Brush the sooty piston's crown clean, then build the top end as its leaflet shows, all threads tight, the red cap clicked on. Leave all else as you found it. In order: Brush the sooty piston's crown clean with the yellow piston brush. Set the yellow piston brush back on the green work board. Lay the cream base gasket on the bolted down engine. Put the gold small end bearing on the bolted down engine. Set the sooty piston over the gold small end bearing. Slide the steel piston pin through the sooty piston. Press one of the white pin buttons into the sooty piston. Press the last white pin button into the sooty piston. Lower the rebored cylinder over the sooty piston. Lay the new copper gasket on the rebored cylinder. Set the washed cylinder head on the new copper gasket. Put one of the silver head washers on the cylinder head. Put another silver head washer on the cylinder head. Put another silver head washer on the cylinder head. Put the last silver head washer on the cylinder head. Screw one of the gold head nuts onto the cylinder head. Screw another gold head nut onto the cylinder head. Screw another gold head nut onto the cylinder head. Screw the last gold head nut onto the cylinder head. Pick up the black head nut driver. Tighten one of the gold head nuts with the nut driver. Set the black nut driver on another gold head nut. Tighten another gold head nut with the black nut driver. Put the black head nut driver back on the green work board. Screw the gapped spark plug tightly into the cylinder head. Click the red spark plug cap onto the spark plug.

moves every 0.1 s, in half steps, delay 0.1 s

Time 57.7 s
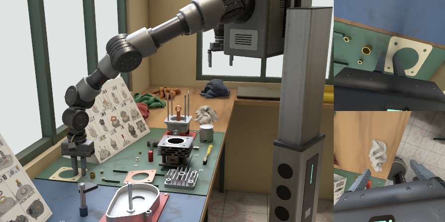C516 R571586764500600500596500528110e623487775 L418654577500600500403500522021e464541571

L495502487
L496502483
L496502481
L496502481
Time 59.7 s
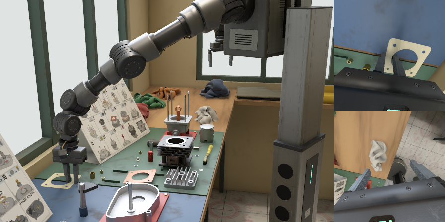C516 R571586764500600500596500528110e623487775 L414654561500600500403500523021e467547571

L499502494
L500500498500500500509
L500498498
L500496500
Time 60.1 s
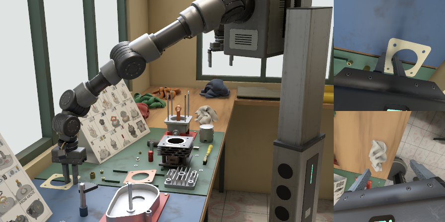C516 R571586764500600500596500528110e623487775 L414654561500600500403500523020e467547571

hold
L500496500
hold
L500498500
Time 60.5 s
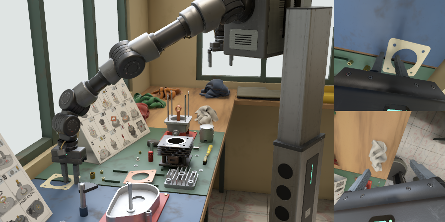C516 R571586764500600500596500528110e623487775 L414654561500600500403500523030e466546570

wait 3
L500492500
L500484502496500502500
L501476506485500504500
L505476513471500507500
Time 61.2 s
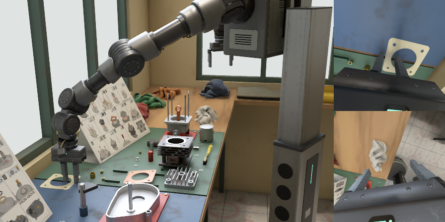C516 R571586764500600500596500528110e623487775 L414652561500600499403500523030e465542568

L506472517457500509500
L508470521446502512500
L506470521446502512500
L506474519452502513500
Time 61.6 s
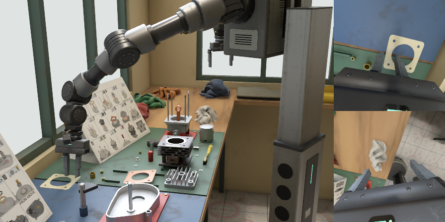C516 R571586764500600500596500528110e623487775 L415647564493596471403500524030e462537574

L503480510465500508500
L503488508477500505500
L502494502
L502498500496500502500
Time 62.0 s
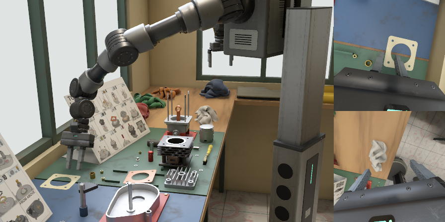C516 R571587764500600500596500528110e623487775 L415643566489588453403500524030e461538582

hold
hold
L500506496
L499512492
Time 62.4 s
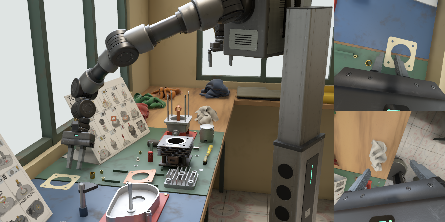C516 R571586764500600500596500528110e623487775 L415643566488587451403500524030e461538583

L498524484
L494532479
L497534477
L496530481
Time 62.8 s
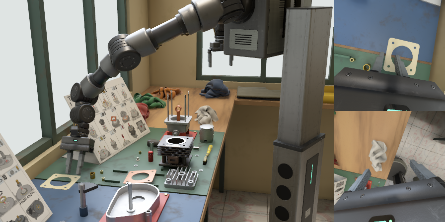C516 R571586764500600500596500528110e623487775 L414649562488587451403500524030e464544585

L497524490
L498518496
L500510500
hold
